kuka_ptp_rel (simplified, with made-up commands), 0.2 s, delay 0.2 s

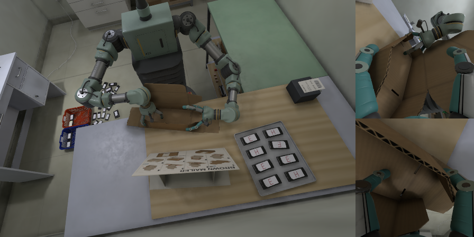R joints 85 30 -92 115 -131 110 -23, 427 -111 871, -1 -5 -100, -31 -95 5, 122, tips 0 -64 146, 58 33 146, -66 38 146. L joints 53 36 -54 67 -69 103 -123, 498 109 935, -30 -95 -9, -3 -9 100, 142, tips 0 79 145, 76 -41 142, -75 -40 143. Torso joints 326. Base. Camera 926 89 1785, -44 -4 -90, 17 98 -13

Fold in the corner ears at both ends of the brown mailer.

R: PTP_REL {A1 0.21, A2 -0.73, A3 -0.28, A4 -0.48, A5 -0.16, A6 0.20, A7 0.03}
R: GRIP(109.0)
R: SET_thumb({thumb_x 0.0, thumb_y 1.8, thumb_z 0.2})
L: PTP_REL {A1 0.02, A2 -0.01, A3 -0.02, A4 -0.08, A5 -0.01, A6 0.06, A7 -0.06}
L: SET_index({index_x 0.7, index_y -0.9, index_z -0.5})
L: SET_middle({middle_x -1.4, middle_y -1.4, middle_z -0.7})
